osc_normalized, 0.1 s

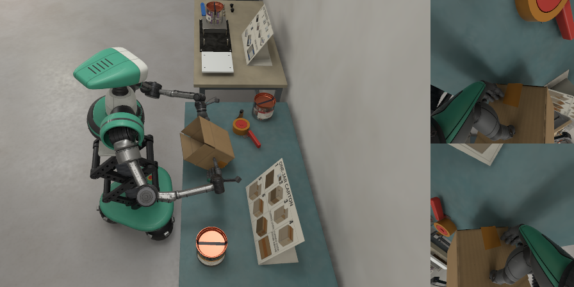R 479 -252 886, 0 100 -1, 6 -1 -100, 69, tips 14 5 124, 21 90 126, 4 88 125, -12 92 122, -28 91 108. L 480 -27 889, 2 -100 0, -6 0 100, 67, tips 15 -7 124, 22 -88 126, 4 -91 125, -12 -92 122, -28 -93 108. Base. Camera 265 -1183 2209, 14 62 -77, 98 -17 4

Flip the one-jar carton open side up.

[-0.003, 0.001, -0.009, -0.001, 0.117, -0.001, -0.49, 0.000, 0.000, 0.000, 0.000, 0.000, 0.000, 0.000, 0.000, 0.000, 0.000, 0.000, 0.000, 0.000, 0.000, 0.000, 0.002, 0.003, -0.010, 0.003, 0.112, 0.004, -0.48, 0.000, 0.000, 0.000, 0.000, 0.000, 0.000, 0.000, 0.000, 0.000, 0.000, 0.000, 0.000, 0.000, 0.000, 0.000, 0.000, 0.000, 0.000]
